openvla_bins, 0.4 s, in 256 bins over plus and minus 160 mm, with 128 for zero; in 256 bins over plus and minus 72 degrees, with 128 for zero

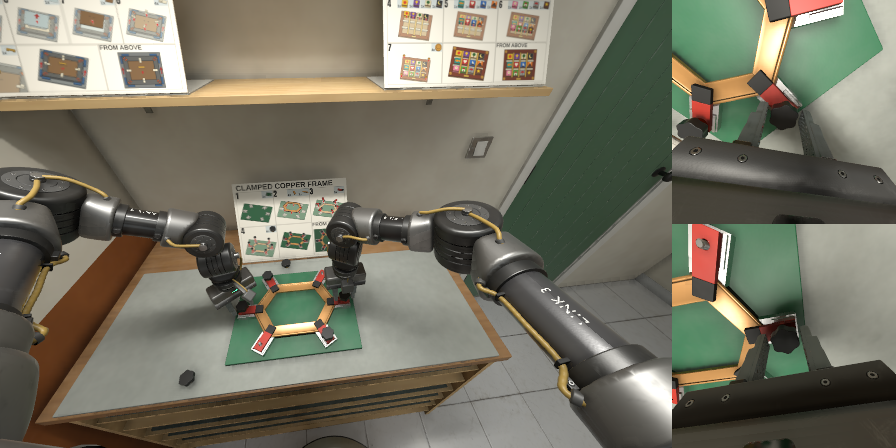R 25 219 698, 0 76 65, 98 -12 13, 41. L -280 243 670, 0 76 65, -74 43 -51, 41. Base. Camera 689, 0 -76 -65

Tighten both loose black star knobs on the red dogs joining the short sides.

128 127 127 128 113 115 95 128 128 128 128 113 115 95 128 128 128
